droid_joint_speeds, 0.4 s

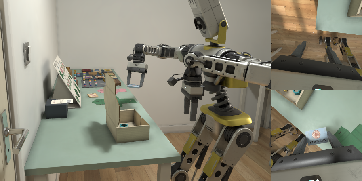R joints 61 81 -54 129 92 -78 -4, 366 -266 161, 22 26 -94, 77 -64 0, 69. L joints 96 81 -87 135 97 -95 45, 300 290 167, 0 0 -100, -17 -99 0, 70. Torso joints 404. Base. Camera 762 1150 497, -27 -93 -25, -96 27 3

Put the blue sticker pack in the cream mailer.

[0.07, -0.68, -0.07, -0.09, -0.24, -0.23, 0.10, 0.42, 0.00, 0.00, 0.00, 0.01, 0.00, 0.00, 0.00, 0.36, 0.000, 0.001, 0.000, 0.001]
